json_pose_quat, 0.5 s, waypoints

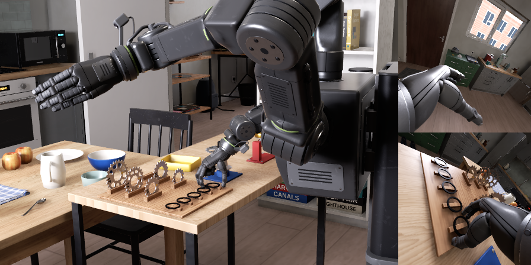R 461 -314 12, 0 0 -100, 87 50 0, 52, tips 12 7 104, 20 71 105, 5 71 105, -8 34 55, -18 33 50. L 450 406 424, 89 4 -45, 4 -100 0, 81, tips 13 10 103, 18 -89 104, 3 -89 105, -11 -90 102, -24 -88 86. Base. Camera -186 1182 567, 41 -88 -23, -91 -41 -3
{"right": {"position": [0.461, -0.314, 0.012], "rotation": [0.001, 0.501, 0.865, 0.001], "gripper": 0.052, "thumb": [0.012, 0.007, 0.104], "index": [0.020, 0.071, 0.105], "middle": [0.005, 0.071, 0.105], "ring": [-0.008, 0.034, 0.055], "little": [-0.018, 0.033, 0.050]}, "left": {"position": [0.450, 0.406, 0.424], "rotation": [0.012, -0.850, -0.018, -0.526], "gripper": 0.081, "thumb": [0.013, 0.010, 0.103], "index": [0.018, -0.089, 0.104], "middle": [0.003, -0.089, 0.105], "ring": [-0.011, -0.090, 0.102], "little": [-0.024, -0.088, 0.086]}, "base": [0.000, 0.000, 0.000]}

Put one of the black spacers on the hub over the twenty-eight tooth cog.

{"right": {"position": [0.460, -0.314, 0.014], "rotation": [0.000, 0.501, 0.865, 0.001], "gripper": 0.049, "thumb": [0.013, 0.010, 0.104], "index": [0.020, 0.070, 0.105], "middle": [0.005, 0.069, 0.105], "ring": [-0.008, 0.034, 0.056], "little": [-0.017, 0.033, 0.049]}, "left": {"rotation": [0.012, -0.850, -0.018, -0.527]}}
